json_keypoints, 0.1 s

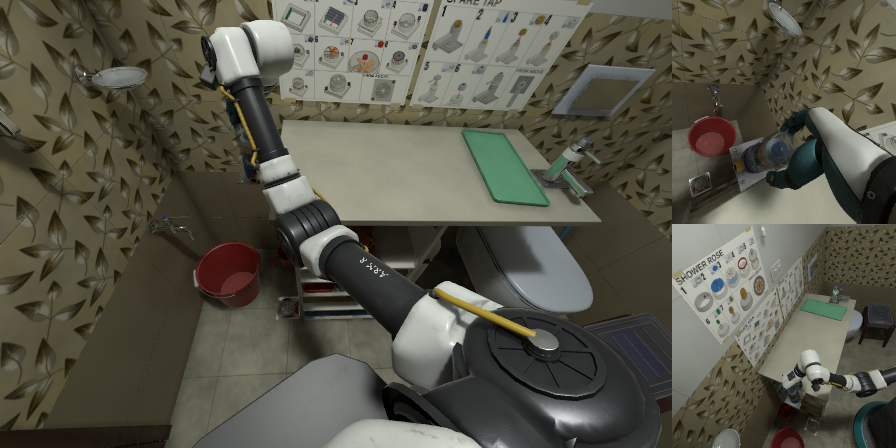R 681 -197 127, 0 -1 -100, 98 19 0, 66, tips 15 6 125, 23 87 126, 6 87 126, -10 41 65, -22 39 58. Base. Head -34 45. Camera 125 -48 474, 48 -39 -78, -55 -83 8
{"arm": {"points": [681.0, -196.6, 247.0, 639.3, -205.7, 126.9, 723.4, -189.0, 127.1], "thumb": [14.8, 6.4, 124.6], "index": [23.4, 86.9, 125.7], "middle": [6.0, 87.4, 125.7], "ring": [-9.8, 40.6, 65.0], "little": [-21.7, 38.8, 58.3]}, "base": [0.0, 0.0, 0.000], "head": [-0.594, 0.787]}

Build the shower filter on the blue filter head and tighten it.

{"arm": {"points": [681.2, -197.4, 247.1, 649.2, -222.8, 127.2, 712.5, -172.0, 127.0], "thumb": [14.8, 10.4, 124.6], "index": [23.4, 83.9, 125.7], "middle": [6.0, 82.4, 125.7], "ring": [-9.8, 40.6, 65.8], "little": [-21.4, 38.9, 58.3]}}
